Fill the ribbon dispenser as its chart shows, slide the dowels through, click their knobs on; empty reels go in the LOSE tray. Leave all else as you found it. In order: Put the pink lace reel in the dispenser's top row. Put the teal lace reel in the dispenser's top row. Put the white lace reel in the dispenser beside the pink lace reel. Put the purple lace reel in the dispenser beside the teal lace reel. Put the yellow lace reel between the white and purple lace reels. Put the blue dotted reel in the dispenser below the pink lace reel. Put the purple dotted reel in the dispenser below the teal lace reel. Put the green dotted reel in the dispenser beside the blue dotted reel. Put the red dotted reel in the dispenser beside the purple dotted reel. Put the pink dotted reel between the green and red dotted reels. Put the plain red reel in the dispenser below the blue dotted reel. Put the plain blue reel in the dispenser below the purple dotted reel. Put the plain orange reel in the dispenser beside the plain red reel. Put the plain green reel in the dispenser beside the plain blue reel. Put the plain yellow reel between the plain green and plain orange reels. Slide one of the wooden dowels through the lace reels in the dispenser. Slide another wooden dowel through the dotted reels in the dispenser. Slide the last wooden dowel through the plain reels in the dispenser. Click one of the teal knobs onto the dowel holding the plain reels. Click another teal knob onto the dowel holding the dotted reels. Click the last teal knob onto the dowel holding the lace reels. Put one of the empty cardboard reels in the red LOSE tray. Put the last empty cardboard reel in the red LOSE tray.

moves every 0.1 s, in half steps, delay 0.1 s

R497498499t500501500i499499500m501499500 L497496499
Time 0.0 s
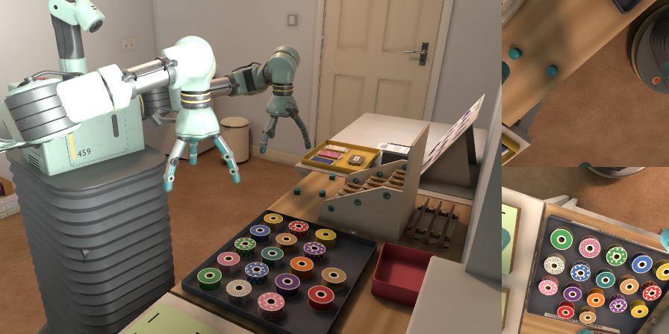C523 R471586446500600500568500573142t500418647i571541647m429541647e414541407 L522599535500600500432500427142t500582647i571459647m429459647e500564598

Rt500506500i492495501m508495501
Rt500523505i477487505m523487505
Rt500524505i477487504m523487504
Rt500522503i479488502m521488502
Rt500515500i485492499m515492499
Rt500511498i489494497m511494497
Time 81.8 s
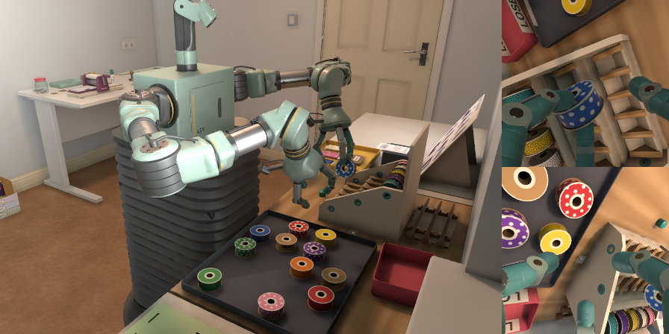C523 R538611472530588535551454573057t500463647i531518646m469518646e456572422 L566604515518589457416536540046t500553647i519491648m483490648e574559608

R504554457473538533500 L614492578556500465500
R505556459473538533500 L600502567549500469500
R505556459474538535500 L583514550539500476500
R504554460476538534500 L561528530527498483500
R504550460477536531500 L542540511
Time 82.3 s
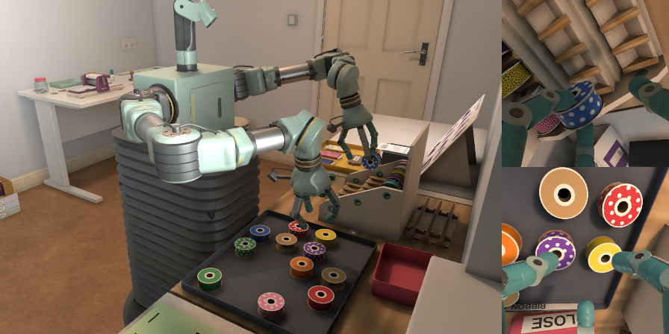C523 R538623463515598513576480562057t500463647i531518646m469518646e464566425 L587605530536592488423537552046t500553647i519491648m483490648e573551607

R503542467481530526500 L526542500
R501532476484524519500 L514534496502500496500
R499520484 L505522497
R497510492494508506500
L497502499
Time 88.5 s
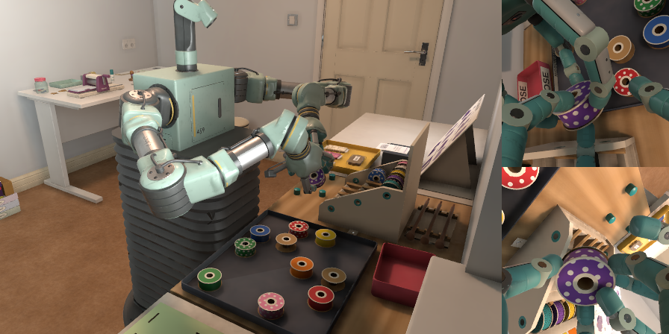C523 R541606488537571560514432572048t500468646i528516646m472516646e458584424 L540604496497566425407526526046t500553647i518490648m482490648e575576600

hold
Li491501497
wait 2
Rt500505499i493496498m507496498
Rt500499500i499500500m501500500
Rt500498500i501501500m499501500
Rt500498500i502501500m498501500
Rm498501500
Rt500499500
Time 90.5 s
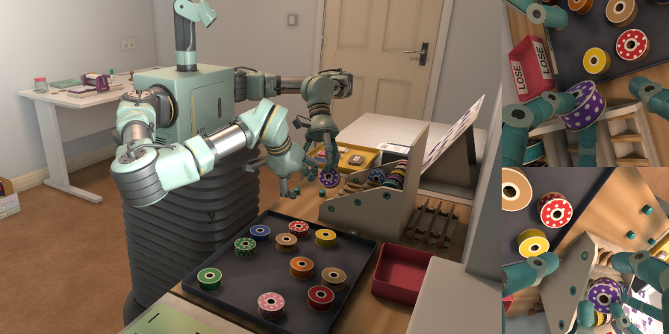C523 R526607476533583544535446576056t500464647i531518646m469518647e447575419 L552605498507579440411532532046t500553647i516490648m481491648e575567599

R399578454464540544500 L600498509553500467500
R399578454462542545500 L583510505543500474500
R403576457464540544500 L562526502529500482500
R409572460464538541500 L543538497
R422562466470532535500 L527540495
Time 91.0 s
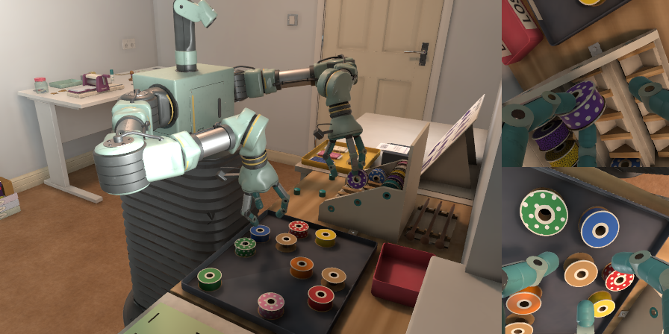C523 R506623466514598515567480571056t500464647i531518646m469518647e440568417 L570607500523591466418537543046t500553647i516490648m481491648e574554589

R441546473476526526500 L516534495
R461528482484516517500 L508522497
R479514492
R489504497496504505500
hold
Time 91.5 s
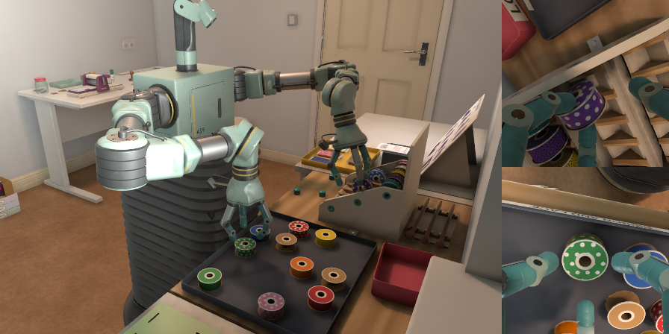C523 R496631461501600501578499562056t500464647i531518646m469518647e441567417 L573613499524592468418537544046t500553647i516490648m481491648e574558587

hold
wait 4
R502496503
hold
hold
R499498503
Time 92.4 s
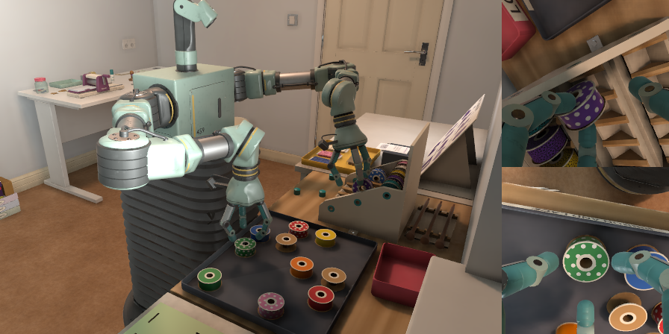C523 R496631461500600500579500562056t500464647i531518646m469518647e441566418 L573613499524592468418537544046t500553647i516490648m481491648e574558587

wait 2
R498502501 L498500501
R498508501 L498504501500498500500e501516494
R498520501 L498512501500496500500e501520494
R498530501 L498518501498496501500
R499538503 L498522501498494501500
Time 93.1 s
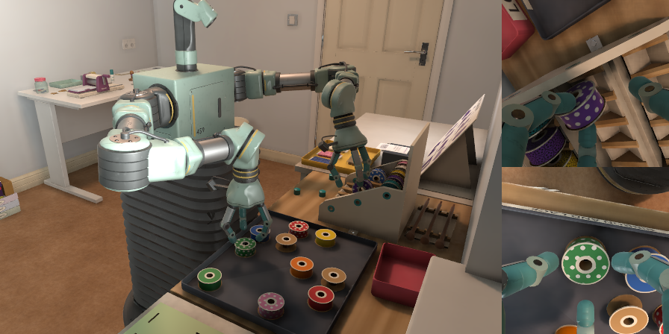C523 R496633461500600500579500562056t500464647i531518646m469518647e441567418 L573614499524592468418537543046t500553647i516490648m481491648e574560587

R499538503 L498524501
R499532503 L498520501498496501500
R498522501 L498514501
R498512501 L498506501498498501500
hold
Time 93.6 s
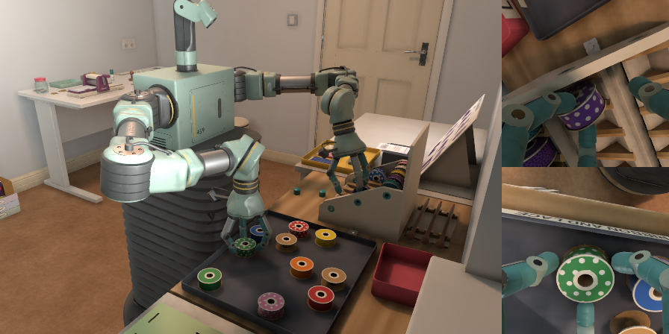C523 R496640461500600500579500562056t500464647i531518646m469518647e442572418 L573618499524592468416536540046t500553647i516490648m480491648e575563586

hold
hold
Li504498500m498499500
Li503498499m496498500
Lm496498500
Li503498500m498499500
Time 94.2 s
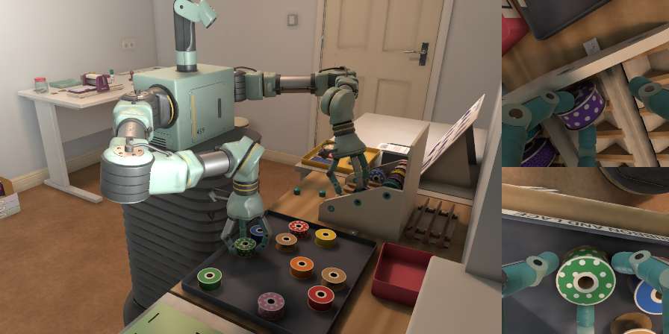C523 R496641461500600500579500562056t500464647i531518646m469518647e442573418 L573619499524592468416536540049t500553647i518489647m479490648e575563586

Li502499500m501499499
hold
hold
Lm501499499
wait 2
Rt500505500i496497500m504497500 L498488504
L494474506
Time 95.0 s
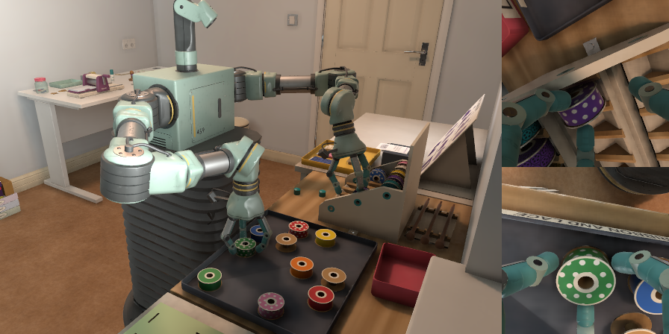C523 R496641461500600500579500562056t500464647i531518646m469518647e442573418 L573619499524592468416536540051t500553647i521488647m479488647e575563586

R499494503t500505500m504497500 L490454511498500501500
R499488503t500502499m502499499 L482438513497500502500
R499472503t500506498i492496497m508496497 L469434514490500506500
R505452504502498496500t500510496i487492495m513493495 L456438516483502511500
R520430513506492491500t500511497i486492495m514492495 L442452512476502515500
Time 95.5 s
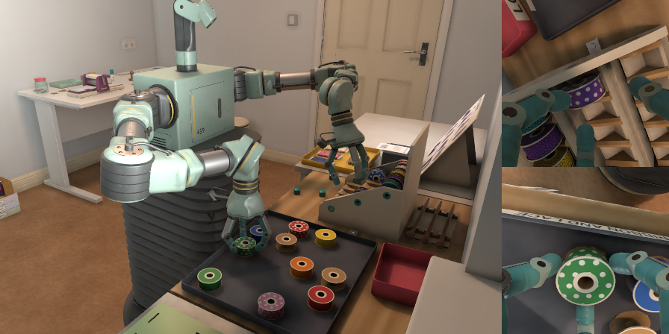C523 R496640461500600500579500562050t500467646i529517647m472517646e442572418 L571611500523591466415536539051t500553647i521488647m479488647e574558589

R539418525513484483500 L434464511468502517500
R566416542524474474500 L428474509465502519500
R589422556530466465500 L425478509463502520500
R604428562536460459500 L424480507463504523500
R612432567540456454500 L424480507463504523500
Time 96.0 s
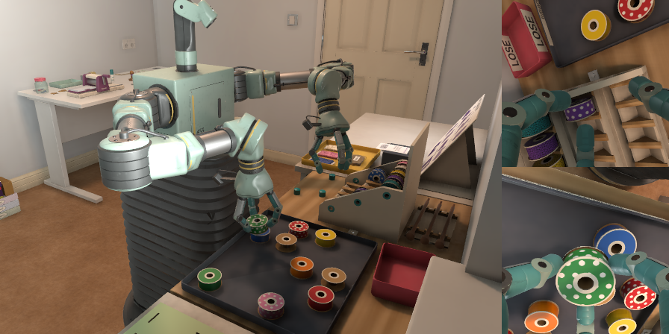C523 R505625467512599512570484570048t500468646i528516646m472516646e443567418 L558603502513584448412534533051t500553647i521488647m479488647e575560598

R616434569541456451500e541560512 L426482506464504522500
R616436569541456451500 L429484504465502519500
R611438565539458452500 L439492496470502516500
R602444559535460457500 L452502487478502514500
R582454548527470464500 L469512480486502508500
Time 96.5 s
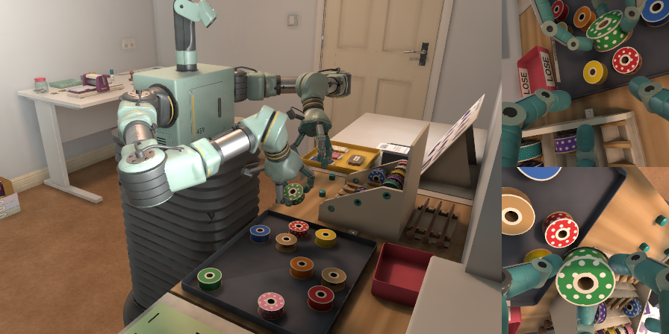C523 R529612481532584544536447577048t500468646i528516646m472516646e451577420 L544600501501570429408529527051t500553647i521488647m479488647e575569605

R559466534521478473500 L481518474
R533480522 L490518476
R514490510506494491500 L493516481498500501500
R503494505
hold
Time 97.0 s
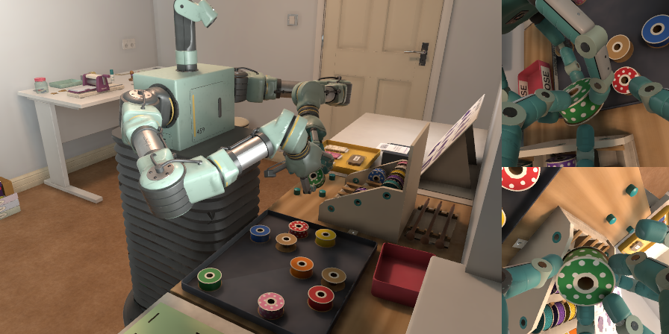C523 R541606488537571560514432572048t500468646i528516646m472516646e458584424 L540603497498566425407527526051t500553647i521488647m479488647e575575601

L499500498
hold
hold
hold
hold
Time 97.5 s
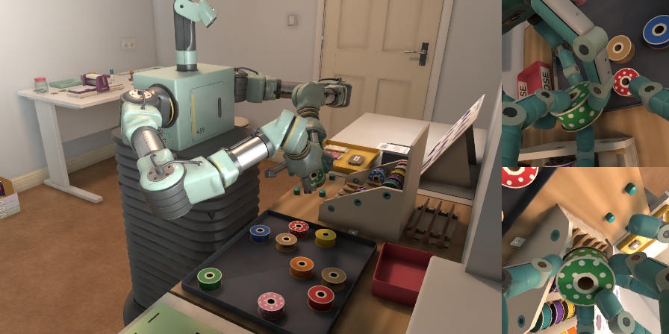C523 R541606488537571560514432572048t500468646i528516646m472516646e458584424 L540604496498566425407526526051t500553647i521488647m479488647e575576601

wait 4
Li497502501m503502501
hold
Li497502501
Li495503499m504502500
Li494503499m504502500
Lm505502500
Lm506502499
Li495502498m508502497
Ri486493495m512492496 Lm508502497
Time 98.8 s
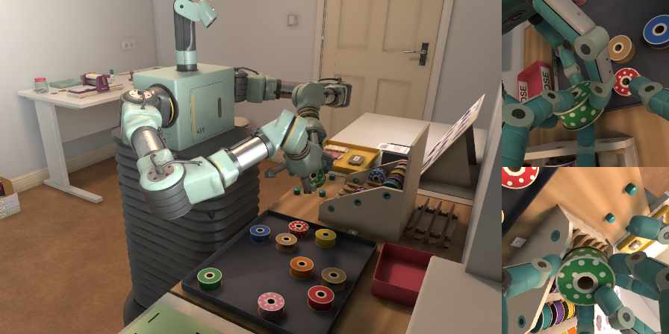C523 R541606488537571560514432572048t500468646i528516646m473516646e458584424 L540604496498566425407527526046t500553647i518490649m482490649e575576601

Lm509501497
R498498501
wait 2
Rt500506498i493497498m506496498
Rt500499500i500499500m501500500
Rt500498500i501501500m499501500
Rt500498500i502501500m498501500
Rt500498500m498501500
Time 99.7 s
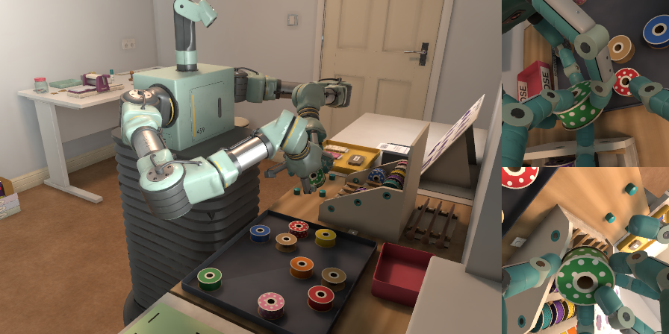C523 R541606488537571560514432572051t500466647i530516646m472517646e458584424 L540604496498566425407526526046t500553647i519491649m483490648e575576601

Rt500499500i501501500
R496494498
R492486491
R485476483498500501500 L500498504
R478466471497500502500 L505500509503500498500
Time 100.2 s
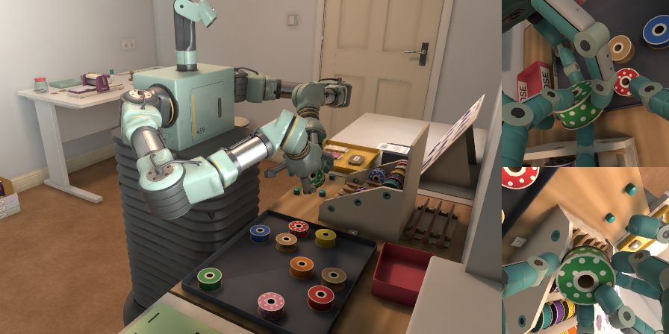C523 R541605488537571560514432572055t500464647i531517646m470518646e458584424 L540604496498566425407526526046t500553647i520491649m484491648e575576601

R474472469491500505500 L523502521510500494500
R475488471485500509500m499500500 L547502534522500486500
R480512482476500515500 L575498550537500477500
R484534493468500520500t500499500 L603494563551500468500
R489552502463500523500i500501500 L621488573561500462500
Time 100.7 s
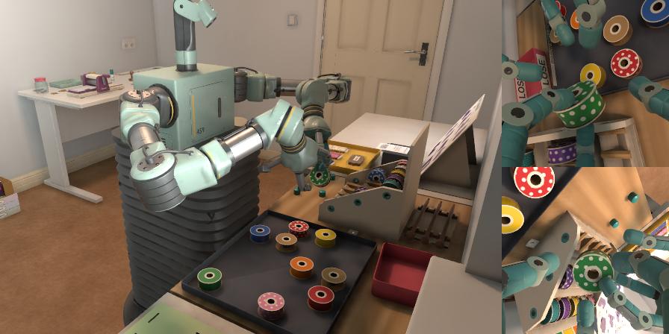C523 R536602482534576555517437576055t500464647i531517646m469518646e455578422 L546605500502573431409529529046t500553647i520491649m484491648e575571603

R491562505461500524500m499501500 L629486580566500459500
R491564505459500525500 L631486579568500458500
R490566506459500525500 L627490576566500459500e491436475
R490566506459500525500 L614498566560500463500
R491566505459500525500 L593512548548500471500
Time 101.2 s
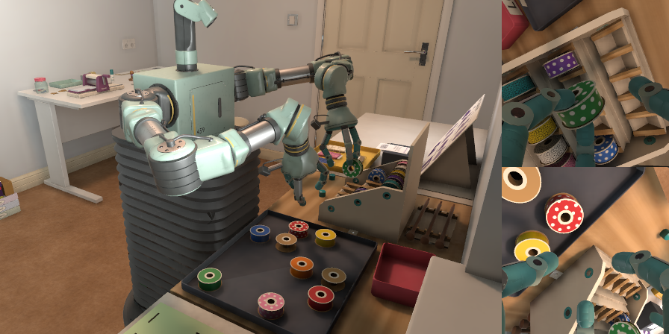C523 R534615482520592533525463589057t500463647i531518646m468518646e464572425 L572604516524591468418537544046t500553647i520491649m484491648e574553604

R491562505460500523500 L569528528531500478500
R491560505462500521500 L544540510
R492550503467500518500 L526542500
R492538503474500516500 L515532498503498498500
R494524501483500511500 L508522497
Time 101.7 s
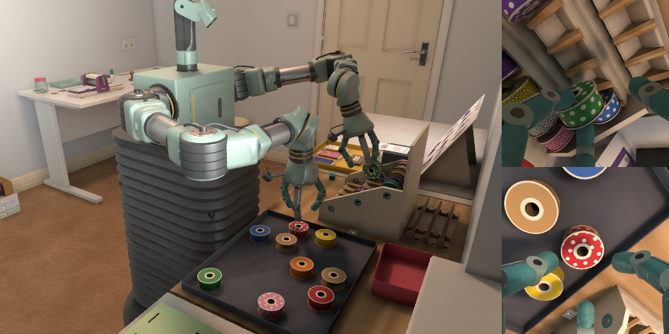C523 R532628482505600507528492596057t500463647i531518646m468518646e476568432 L586610523537592488423537552046t500553647i520491649m484491648e574552600

hold
hold
hold
R498498501
hold
hold
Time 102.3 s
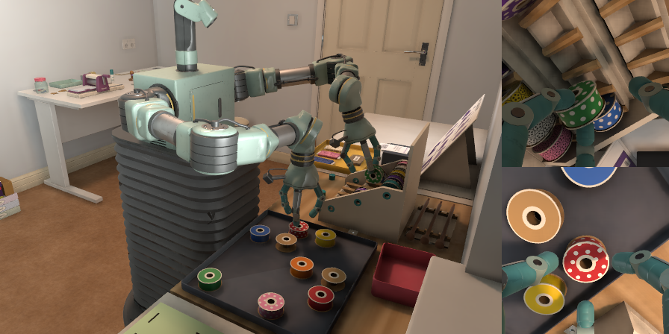C523 R532631482500600500529500596057t500463647i531518646m468518646e480567435 L588613522537592489423537552046t500553647i520491649m484491648e574554599

R498502501 L497500499
R498508501 L497504499502502499500
R498520501 L498510501502504499500
R498530501 L498516501502506499500
R498538501 L498522501502508499500
R497538502 L498522501502508499500
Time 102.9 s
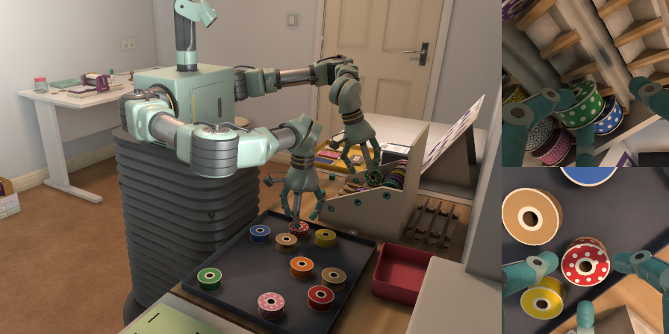C523 R532634482500600500529500596057t500463647i531518646m468518646e480569435 L588615522537592489424537553046t500553647i520491649m484491648e575555599

R498532501 L498518501
R498524501 L498512501502504499500
L498506501
L498502501
hold
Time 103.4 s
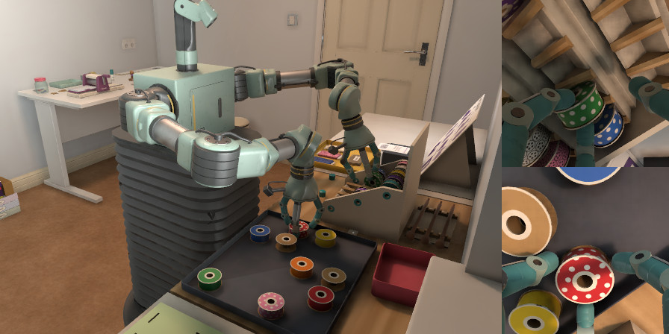C523 R532641483500600500529500596057t500463647i531518646m468518646e480574436 L588619522537592488426537557046t500553647i520491649m484491648e575558599

hold
hold
Li499500500m496498500
Li499500500m497498500
Li499500500
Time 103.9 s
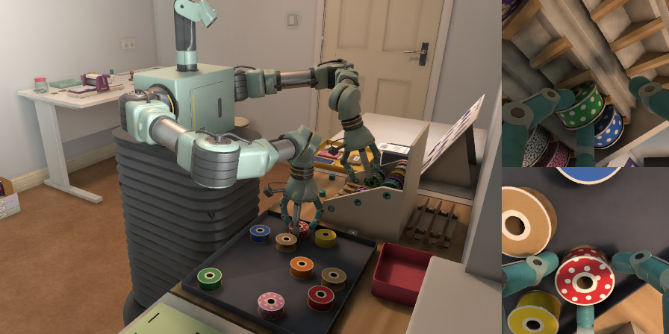C523 R532641483500600500529500596057t500463647i531518646m468518646e480574436 L588619523537592488426537557046t500553647i520491649m484491648e575559599

Lm497497500
Li500501500m499499500
hold
Li501499499
Li502497500m500500499
Li502496500
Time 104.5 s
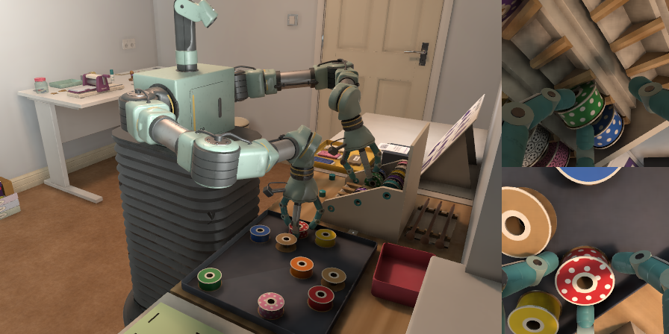C523 R532641483500600500529500596057t500463647i531518646m468518646e480574436 L588619523537592488426537557049t500553647i520491648m479488648e575559599

Li502497499m499500499
Li502498499
Li501499499
Li500500499
Li499500499
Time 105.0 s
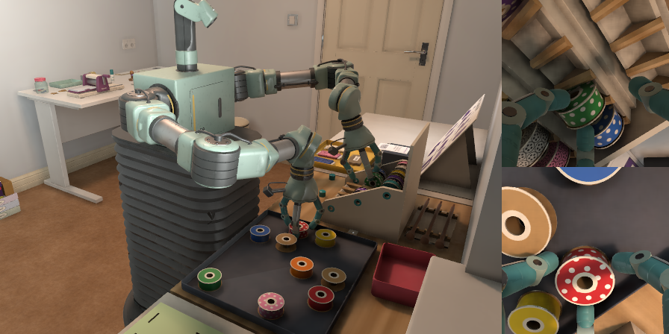C523 R532641483500600500529500596057t500463647i531518646m468518646e480574436 L588619523537592488426537557052t500553647i522488647m479488647e575559599

Rt500504500i497498500m503498500 L496494500
Rt500505500i496498500m504498500 L494486501
Rt500505500i496498500m504498500 L492474503
R498494501t500501500i501500500m504498500 L484456501498500501500
R498488501t500504499i496497499m504497499 L471438499493500504500
R498470501502500499500t500508498i490494497m509494497 L449432489481498512500
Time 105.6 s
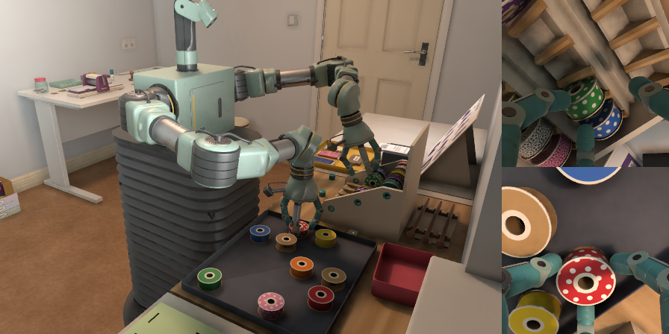C523 R532641483500600500529500596052t500467647i530517647m471517647e480574436 L586615523537592488426537557052t500553647i521488647m479488647e575556599

R498450501503500498500t500512496i484491495m513492495 L425436478469498519500
R502426503512500493500i486492495e483474487 L398448464455498530500
R506412506522500486500 L382460453445498536500
R512408509537500477500 L370468446438496541500e507552534
R518410510551500468500 L366474444435496543500
